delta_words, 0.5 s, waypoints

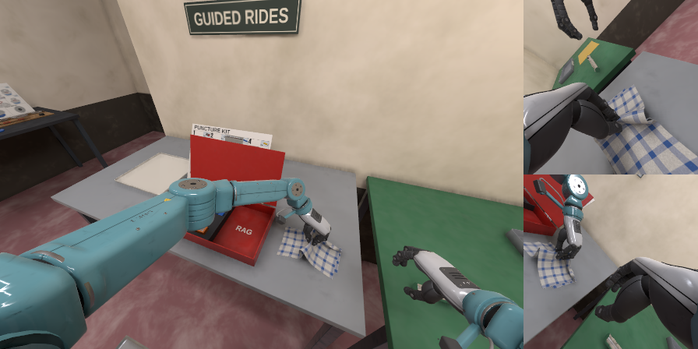R 333 434 179, 2 95 30, 7 -30 95, 41, tips 15 19 125, 21 75 126, 4 75 125. L 179 550 339, 1 100 0, -92 1 39, 0, tips 15 -35 125, 21 -49 125, 5 -49 125. Base. Head 19 37. Camera 597, 0 61 79, 100 0 0

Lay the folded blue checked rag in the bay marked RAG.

R right 0 close 1t500500500i500500500m500501500 L left 14 up 74 ccw 1 tipleft 1 open 1t504464483i498522489m500510494 B500500500 E500500
